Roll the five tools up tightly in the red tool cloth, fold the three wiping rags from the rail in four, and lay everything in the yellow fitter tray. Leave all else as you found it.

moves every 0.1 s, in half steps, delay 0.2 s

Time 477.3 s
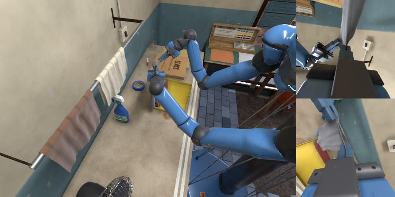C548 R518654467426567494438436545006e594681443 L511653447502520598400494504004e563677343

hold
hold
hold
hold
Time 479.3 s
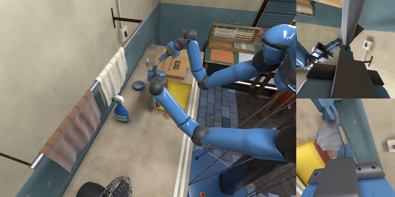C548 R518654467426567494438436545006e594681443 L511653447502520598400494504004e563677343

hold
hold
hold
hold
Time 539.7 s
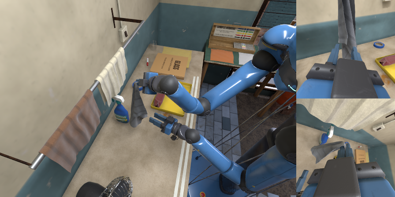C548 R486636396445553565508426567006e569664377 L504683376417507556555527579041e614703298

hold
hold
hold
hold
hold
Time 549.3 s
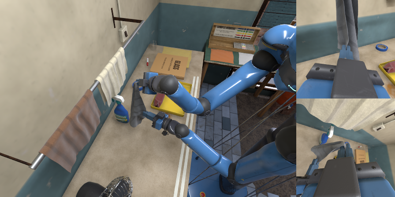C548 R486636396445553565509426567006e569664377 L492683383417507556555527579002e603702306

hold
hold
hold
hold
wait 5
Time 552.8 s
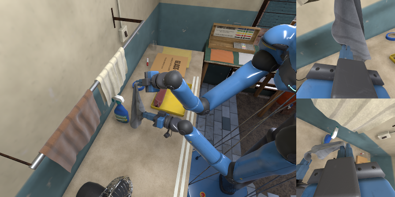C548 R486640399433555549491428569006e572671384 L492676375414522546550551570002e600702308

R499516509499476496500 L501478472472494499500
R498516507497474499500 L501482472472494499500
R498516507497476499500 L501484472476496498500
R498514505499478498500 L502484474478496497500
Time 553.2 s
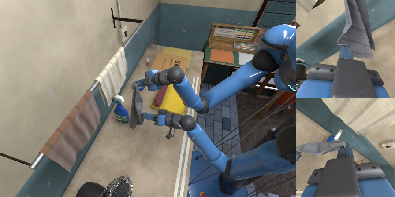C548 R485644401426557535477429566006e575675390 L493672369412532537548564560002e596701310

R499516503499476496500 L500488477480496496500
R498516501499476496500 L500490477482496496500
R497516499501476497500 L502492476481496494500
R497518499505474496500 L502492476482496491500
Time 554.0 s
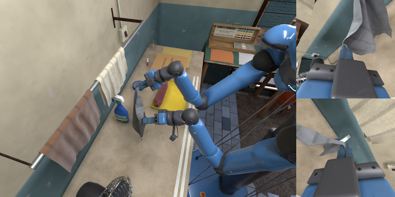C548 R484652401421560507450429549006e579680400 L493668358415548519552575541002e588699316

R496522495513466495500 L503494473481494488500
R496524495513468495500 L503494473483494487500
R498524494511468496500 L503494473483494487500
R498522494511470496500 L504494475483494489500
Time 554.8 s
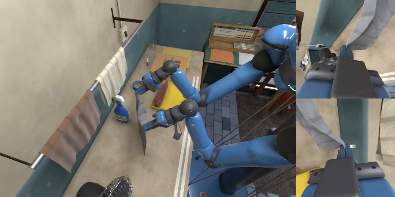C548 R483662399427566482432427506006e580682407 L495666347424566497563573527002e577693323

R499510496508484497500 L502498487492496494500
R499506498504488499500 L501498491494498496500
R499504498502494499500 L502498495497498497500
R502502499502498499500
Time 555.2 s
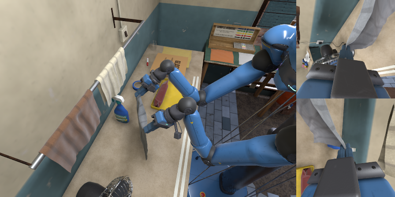C548 R482665398431568477431428493006e579681408 L495665343428569491566572523002e574692324

R502500499 L500498500499500498500
hold
hold
hold
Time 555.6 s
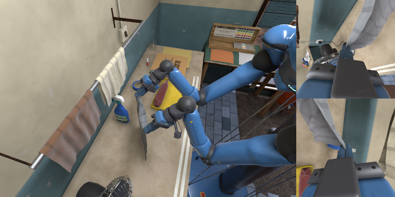C548 R482665398431569477431428492006e579681408 L495665343429570490566571523002e573691325

L502500499
hold
hold
hold
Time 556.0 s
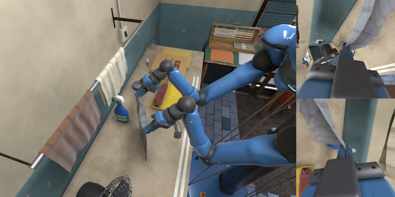C548 R482665398431569477431428492006e579681408 L495665343429570490566571523002e574691325

hold
hold
hold
hold
hold
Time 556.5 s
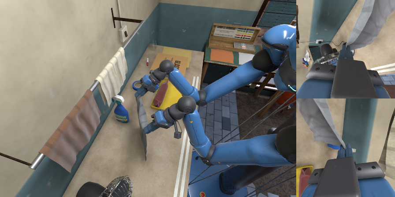C548 R482665398431569477431428492006e579681408 L495665343429570490566571523002e574691325

hold
hold
hold
hold
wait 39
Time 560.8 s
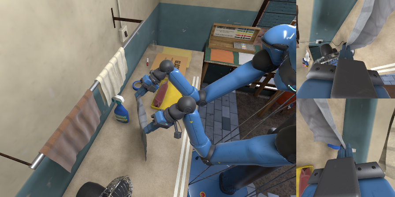C548 R482665398431569477431428492006e579681408 L495665343429570490566571523002e574691325

hold
hold
hold
hold
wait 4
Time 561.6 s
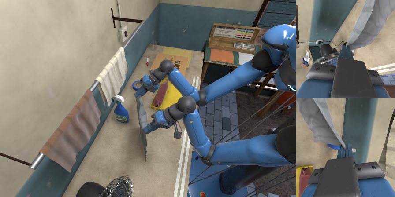C548 R482665398431569477431428492006e579681408 L495665343429570490566571523002e574691325

hold
hold
hold
hold
hold
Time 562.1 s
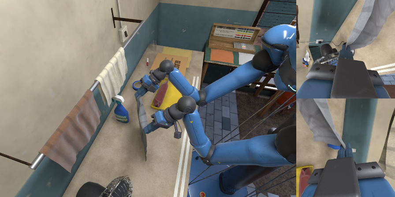C548 R482665398431569477431428492006e579681408 L495665343429570490566571523002e574691325

hold
hold
hold
hold
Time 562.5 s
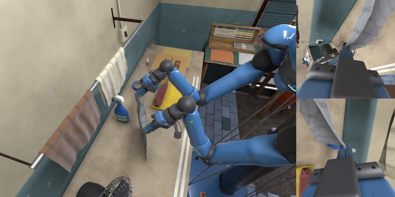C548 R482665398431569477431428492006e579681408 L495665343429570490566571523002e574691325

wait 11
R503502501 L504504501
R506508500 L507510502
R511514502 L511518502
R514520504 L518524502
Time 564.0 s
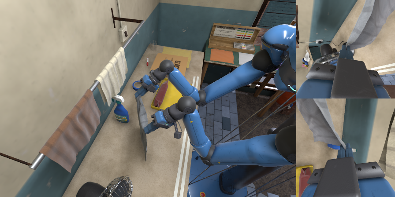C548 R483666398431569477431428492006e580682408 L496666343429570490566571523002e575692324

R518526504501498497500 L522530503
R521528505 L523532505
R523528505 L525532506
R525528504 L528532507501502497500
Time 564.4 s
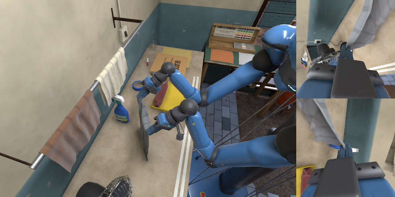C548 R486671399432570477430429491006e585685409 L500672344429570490566571523002e581696321

R527526505501500497500 L532532506
R532528508 L534530507
R539528510501500497500 L541528509499500498500
R546528511501500497500 L548528511499500496500
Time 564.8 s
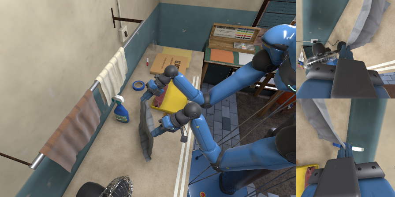C548 R492677400433571477429430491006e591690409 L506679345429570491567570523002e590699317

R551528514501500497500 L551530512
R555530513501498497500 L553530513499500496500
R555530513503498497500 L555528513501500496500
R555530513 L555530511501502496500
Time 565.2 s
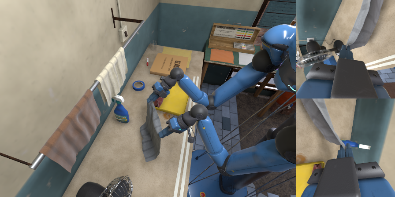C548 R502683403434572477428431490006e602695409 L517686348431571491568569523002e598701313

R553530511501500497500 L550530510
R548528511501500496500 L548528511499500496500
R546528511502500495500 L546528511500500494500
R546530511502500495500 L546530511
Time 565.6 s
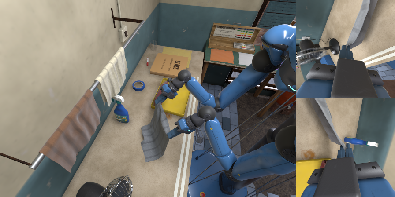C548 R514690405436573478427433489006e613699409 L528692350432573491570568522002e605702308

R546534511 L546532511501500496500
R548532511502500495500 L548534511500500494500
R551532512 L550534510500500494500
R548532511502500495500 L548532511500502494500
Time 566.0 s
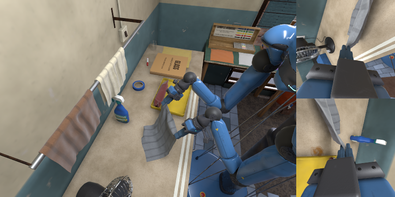C548 R525697408438576479425435488006e625702407 L539699353435575491572565523002e609703302

R544530510502500495500 L544530510500502494500
R541530509502498495500 L542528511501500496500
R537526508 L537526508501500496500
R530520507501500496500 L528520507501500496500
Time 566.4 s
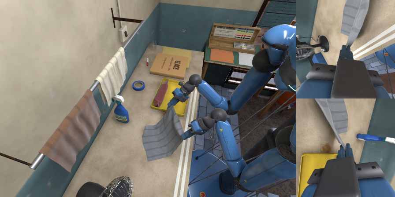C548 R535704410441578480423438487006e635703405 L549706355438578491575563522002e612703297

R521514505 L521514505501500496500
R512508504 L514510504
R505504502
hold
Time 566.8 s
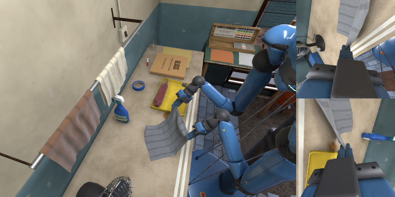C548 R541708412443579480421440486006e641703404 L555710357440579491576561522002e612703295

hold
hold
hold
hold
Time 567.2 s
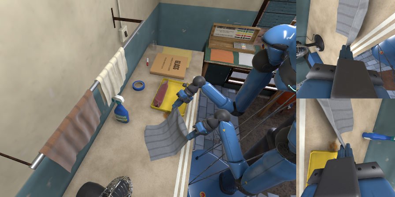C548 R541709412443580481421440486006e641703404 L556711357440579491576560522002e612703295

hold
hold
hold
hold
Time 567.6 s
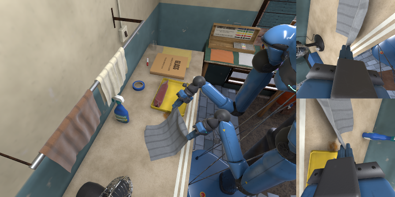C548 R541709412443580481421440486006e641703404 L555711357440579491576560522002e612703295

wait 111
R490502497503500497500 L490500497499500498500
R480504492506500494500 L477502493498502494500
R466506488507500491500 L462504488497502491500
R455508486511500488500 L450506485497500486500
R450510484512500485500 L444506486497500484500
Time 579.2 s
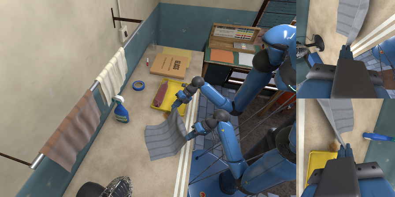C548 R538709411445582483420443484006e635703405 L552711356442581491578558521002e612703297

R448512484509500484500 L444506486497500484500
R450516485509500482500 L446512485499500484500
R452520485507498483500 L449518486500500483500
R450526485506500481500 L449524486504500480500
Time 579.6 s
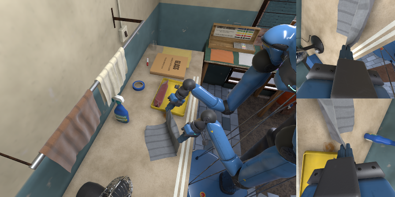C548 R527712408455589490413454480006e619701406 L540713353453587489585549520002e607703304

R450530485505500479500 L449530486505500477500
R451534487503500478500 L450534485507500477500
R454536489504500480500 L453536487507500478500
R459538491505500483500 L456538490507500478500
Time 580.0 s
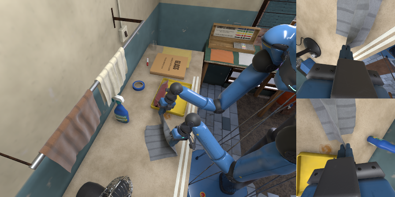C548 R516718404470595493408469478006e604696406 L528719350468594492592533521002e599702309

R463540490504500486500 L463540490505500479500
R467542490504500486500 L465542491505500479500
R468542492504500486500 L468542492505500479500
R472542493502500489500 L470540492504500482500
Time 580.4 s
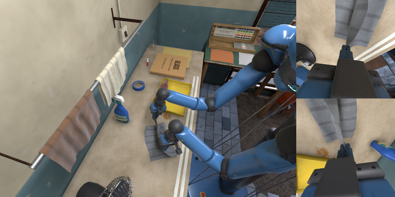C548 R507728402483598496404483477006e593691404 L519728347484599496596516522002e591700312

R477540493503500490500 L474540492505500483500
R481538494502500493500 L482538496505500483500
R484534497502500493500 L484534497504500486500
R487534498 L486532496502500489500
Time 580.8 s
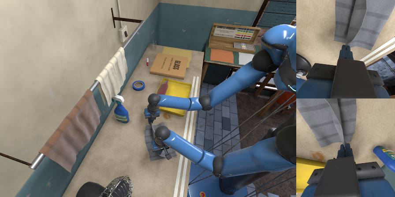C548 R501737401492600499403492477006e584685403 L512738345499600500597501523002e583698313

R488532496501500496500 L488532496502500489500
R490530497501500496500 L489530498502500489500
R489526498501500497500 L489526498503500490500
R493520498501500497500 L493518498502500493500
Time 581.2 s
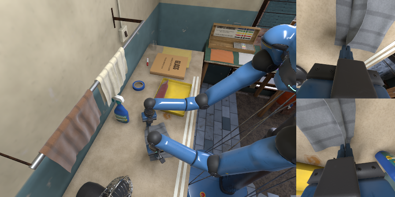C548 R498745400497600499403496477006e579681403 L509745345509600502597491522002e577695314

R497510499 L497510499501500496500
R500504500 L500504500
L500500500
hold
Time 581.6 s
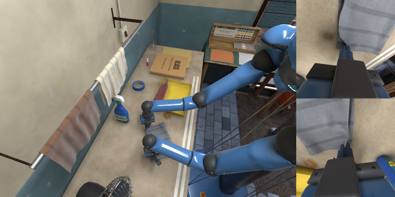C548 R496749400498600500403498477006e577679402 L508749344514599503596486522002e574694314

hold
hold
hold
hold
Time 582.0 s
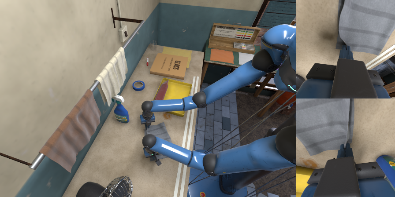C548 R496749400498600500403498477006e577679402 L508749344514599503596486522002e574694314

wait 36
R498500501
R496500501 L499500498
R494500502499502498500
R492500503499502498510 L499500498500500500510
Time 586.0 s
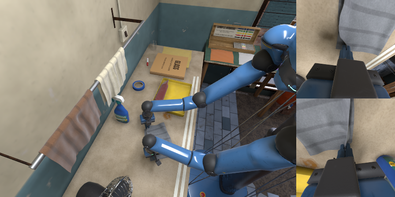C548 R496749400498600500403498477006e576678402 L508749344514599503596486522002e574694314

R494500502500500500505 L497500499
R496498499501500502517 L497498499500500500521
R497496499
R497494499499500503518 L497496499500500500512
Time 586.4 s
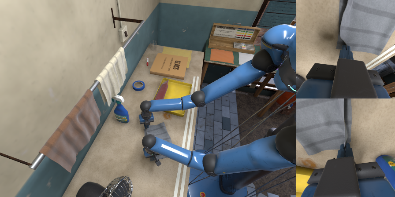C548 R495749400499600500403499478010e574676403 L507749344514599503596486522015e574694314

R497492499 L496494499
R497492499499500503514 L496492499500500500503
R495486498 L494486500501500502500
R494482496501502502503 L491480499499502504504
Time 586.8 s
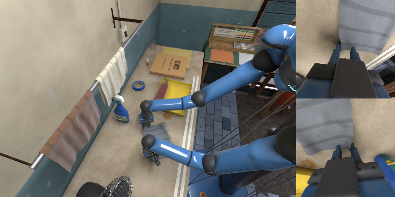C548 R494748400497600499403497478037e575677403 L506748344514599503596486522037e573694314

R492474494501504504500 L489474500498504505500
R492470494499506504504 L489470500498506505503
R494472496499508503500 L487472500498508507500
R497478497498510501500 L488478502500508506500
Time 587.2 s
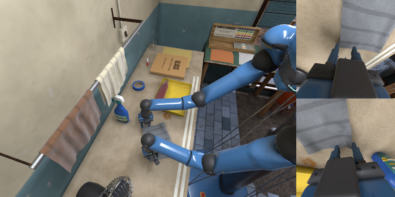C548 R492743399495600500402495480044e575677402 L504743344511599502597489520044e572693315

R501484496498510501500 L489482504500510506500
R505488496498512501500 L491486505502514506500
R513490495498518501500 L495488510502518506500
R519492493498522501500 L496490512502520506500
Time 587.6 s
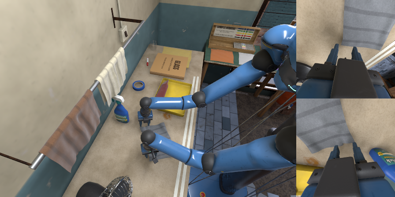C548 R492739398493600499401493487044e576678402 L502739344506600501599494513044e572693315

R523492492497524499500 L497492516502524506500
R529492492497526499500 L498492518502526506500
R530492489497528499500 L498492520501528504500
R532496489497530499500 L498492520501530504500
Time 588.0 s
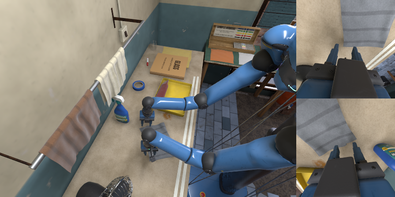C548 R496737397493600498400493505044e581682402 L501737347502600502600498496044e572693316

R535496490496530499500 L499492522503530503500
R535496490496530499500 L501494521503532503500
R535496490497532499500 L501496521501532504500
R534496488497532499500 L501496521501530504500
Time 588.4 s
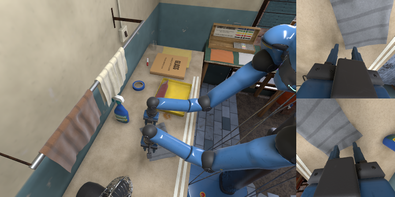C548 R504736394493600497404494528044e588687401 L500735352500600504596501473044e572692318

R532498489498530501500 L498496520501530502500
R528498490496528501500 L498498520500528500500
R528500488496528499500 L498500520500528500500
R528502488497528499500 L498502518500528500500
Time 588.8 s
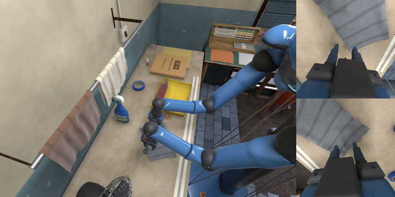C548 R511735392492600497413494550044e595692401 L500734356499600504587503451044e571692320

R527504486498528501500 L498504518500530500500
R528508482496530501500 L498506520502532499500
R529508479496532501500 L498508520501532497500
R529508479496532501500 L498510520499532498500
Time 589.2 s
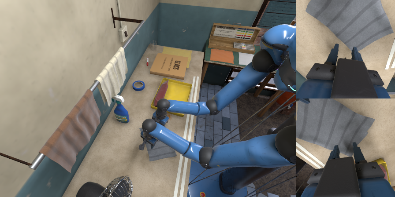C548 R517736389490599497427495568044e601695400 L500735361500600505574503432044e569690322

R529510479496532501500 L498510520499532498500
R528510478496532501500 L498510520499532498500
R526510478496532501500 L498512520499532498500
R525512481496530501500 L500512519499530498500
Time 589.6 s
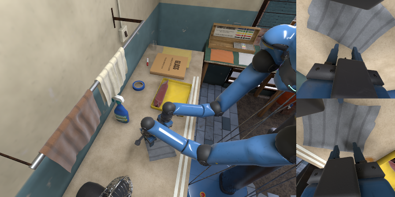C548 R523738384488599496446497584044e608697399 L499738365503600504555502416044e566688325

R521510482496526501500 L498510518499526498500
R519510483498524501500 L498510513499524498500
R516508484498520501500 L500508511500520500500
R514506487498516501500 L500506511502516499500
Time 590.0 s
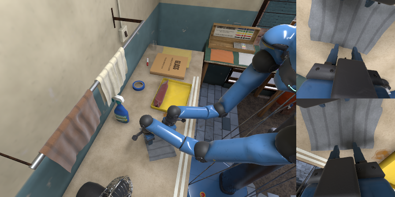C548 R528740380487599497466499594044e613699399 L499740369506600502535500406044e564685328

R511504490498510501500 L501504508501512497500
R506502494498506501500 L499502504500508500500
hold
hold
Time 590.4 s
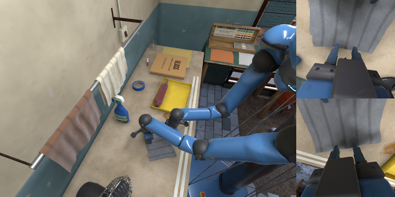C548 R531742377486599497476500597044e615700399 L499742371507600502524500403044e563684329

L500500500
hold
R502502499
R502506499 L502504499
R501512502 L501512497
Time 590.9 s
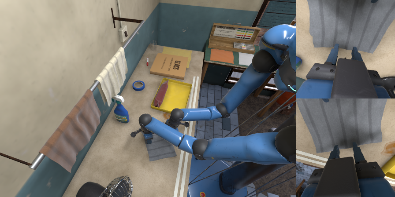C548 R531742377486599497477500597044e615700399 L499742371507600502523500403044e563684329

R501518502 L501520497
R502524499 L499526498
R502528499 L501528496
R502528499 L501526496500500500500
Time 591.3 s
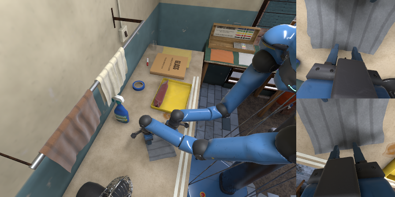C548 R531746377486599497477500597044e616700399 L499746371507600502523500403044e563684329

R503520501 L501522497
R501512502499500498500 L499514498
R500506500 L499506498
L500502500
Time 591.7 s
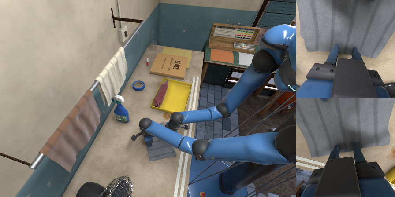C548 R532751377486599497477500597044e617700399 L499751370507600502523500403044e563684328

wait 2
R500500500
R500502500 L500502500
R500504500 L500506500
R500506500 L502506499
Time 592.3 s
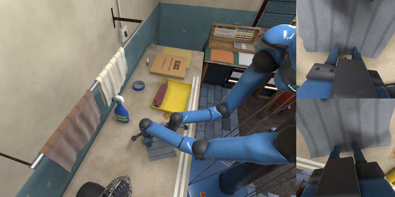C548 R532751377486599496477500597044e617700399 L499752370507600502523500403044e563684328

R500506500 L502506499
R498506501 L502508499
R497506499500500500494 L502506499499500498495
R497508499
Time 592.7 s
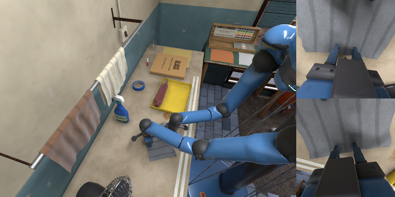C548 R531752377486599497477500597044e616700399 L499752370506600502523500403044e563684329

hold
R500508500
hold
L502508499
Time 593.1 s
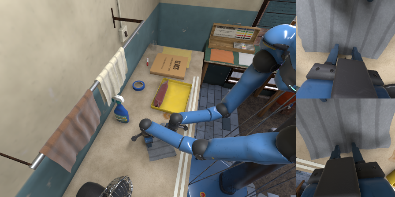C548 R531752377486599496477500597038e616700399 L499752370507600502523500403039e563684329

R501506502500500500495 L502508499500500500495
hold
R500508500500500500495 L500506500499500498495
hold
